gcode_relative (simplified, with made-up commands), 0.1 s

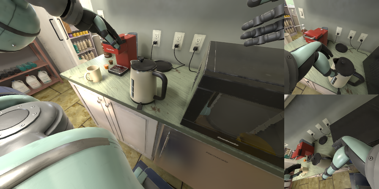R 383 38 398, -8 87 -48, 92 -12 -38, 96, tips 15 -12 123, 21 106 124, 4 106 125, -13 107 122. L 368 376 305, 42 -48 -77, -71 -70 5, 51, tips 15 -14 124, 21 -80 125, 4 -80 125, -12 -81 122. Camera 112 52 416, 57 46 -68, 63 -78 -1

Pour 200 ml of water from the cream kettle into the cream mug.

T2 G91 G1 X5.3 Y-9.9 Z-3.6 A2.1 B0.7 C-3.4 S51.9
